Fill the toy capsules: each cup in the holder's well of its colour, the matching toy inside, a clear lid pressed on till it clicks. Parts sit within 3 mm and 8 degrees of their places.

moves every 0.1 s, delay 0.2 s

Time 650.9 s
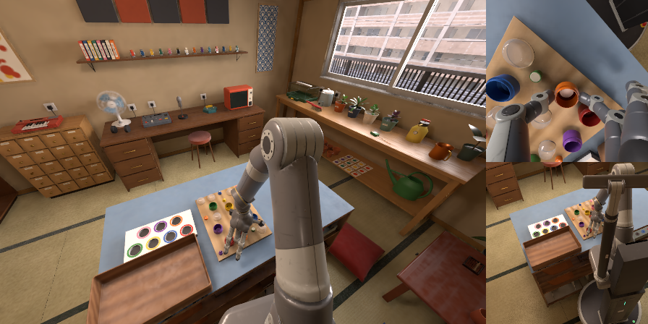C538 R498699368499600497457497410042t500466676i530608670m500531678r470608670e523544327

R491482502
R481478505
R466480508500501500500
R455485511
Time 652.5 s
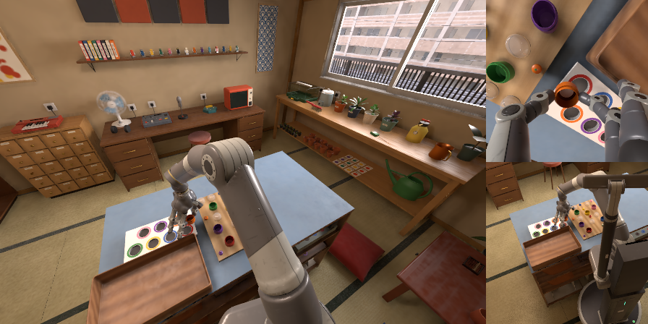C538 R428688384499600497452497413042t500466676i530599675m500531678r470599675e490560333

R461506510500501500500
R475512506
R489512503501501501500
R497510501
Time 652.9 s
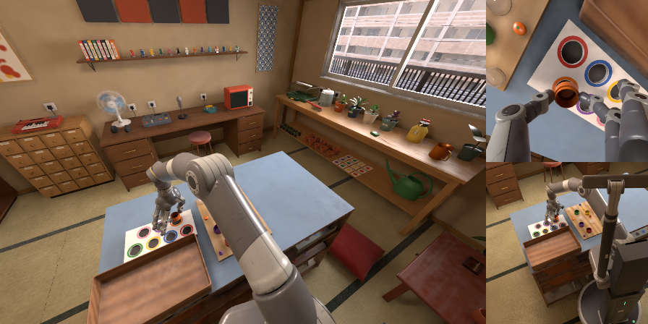C538 R409690389500600497450497414042t500466676i530599675m500531678r470599675e478573335

R500507500
hold
R500501500
hold
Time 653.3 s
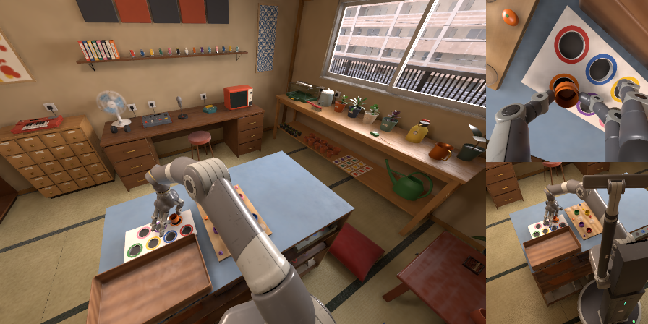C538 R407694389499600497449497414042t500466676i530599675m500531678r470599675e475578336

hold
hold
R502501501
R503504501
R503508502
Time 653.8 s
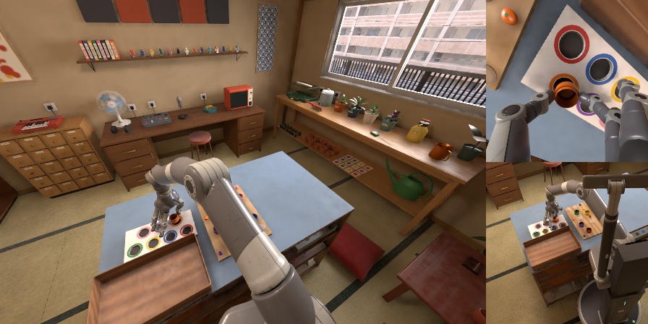C538 R407694389499600498449497414042t500466676i530599675m500531678r470599675e475578336

R503510502
R503508502
R502506500t500505499m500493499
Rt500502500m500498500
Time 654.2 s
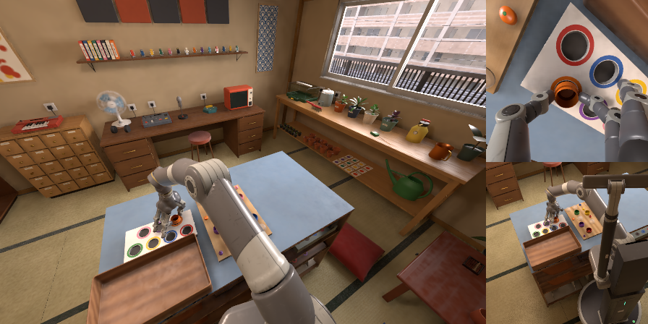C538 R408698390499600497449497414042t500466676i530599675m500531678r470599675e475579337

Rt500499500m500501500
Rt500498500m500502500
Rt500496500m500503500
Rt500495500m500504500
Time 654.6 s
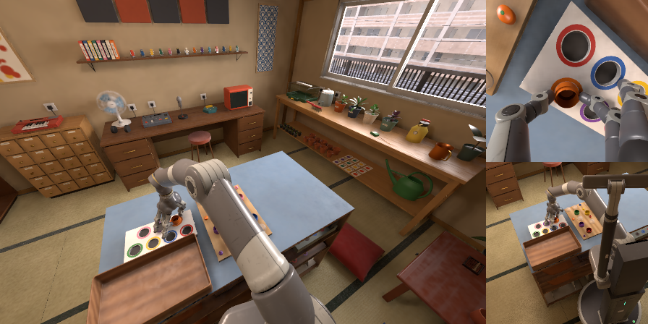C538 R408699390499600498449497414044t500465676i530599675m500533678r470599675e475580338

Ri500512492r500512492
Ri500519488r500519488
Ri500519487r500519487
Ri500513490r500513490
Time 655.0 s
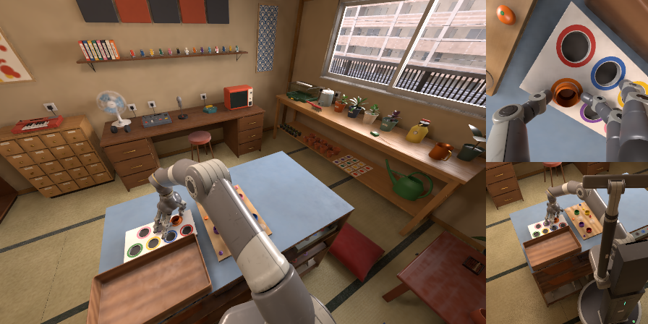C538 R409699390499600498449497414052t500461676i530605672m500537678r470605672e475580338

hold
Ri500508493r500508493
Ri500507494r500507494
Ri500505496r500505496
Ri500503497r500503497
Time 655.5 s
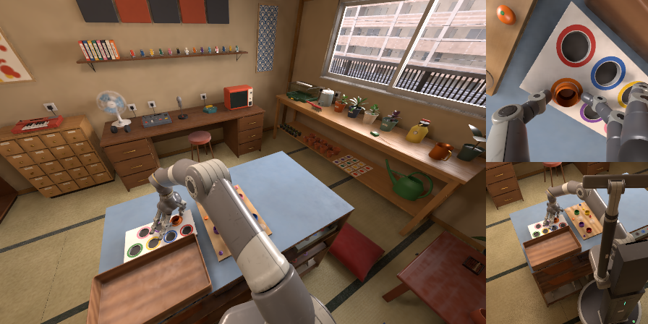C538 R408699390499600498449497414053t500460676i530620661m500537678r470620661e475580338

R500499500
R500496500
R501491501
R505484502
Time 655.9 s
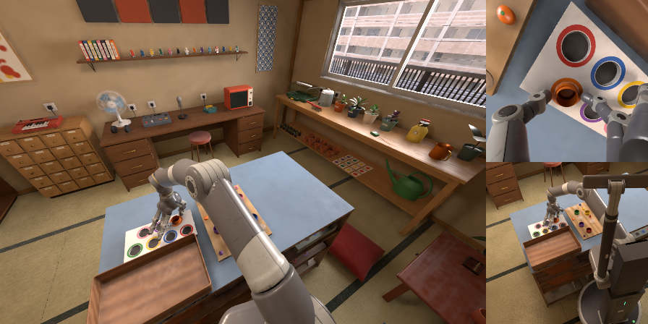C538 R408699390499600498449497414053t500460676i530624658m500537678r470624658e475580338

R511478505
R522477511
R533480516
R541487520
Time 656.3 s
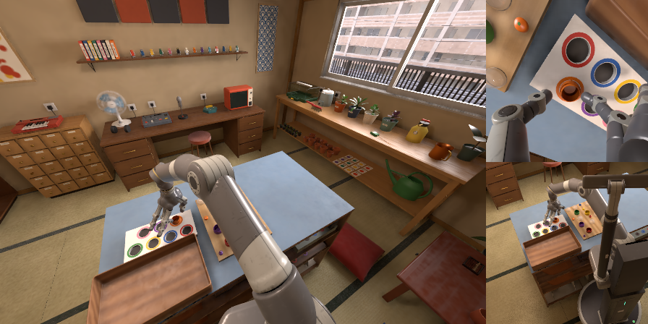C538 R412691392499600498449497414053t500460676i530624657m500537678r470624657e478575337

R544493521
R544497522
R544499522
R543500521
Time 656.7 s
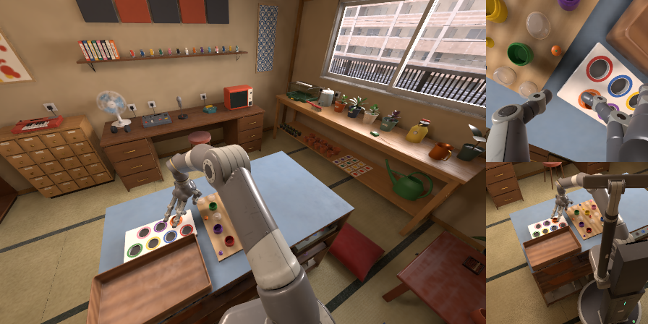C538 R430686401498600498449497414053t500460676i530624657m500537678r470624657e488569339

R541500520
R534501516
R525502512
R515504508
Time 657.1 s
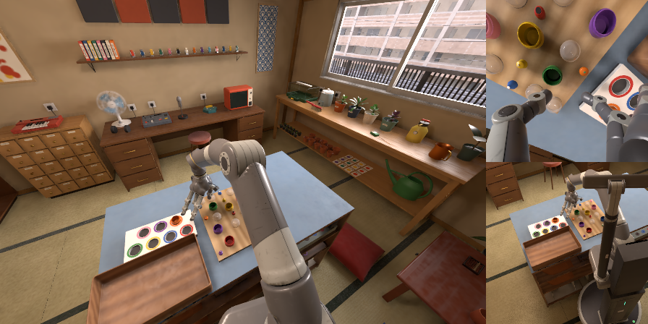C538 R448686410498600498449497414053t500460676i530624657m500537678r470624657e498567343

R508504504
R503503502
R501502500
hold
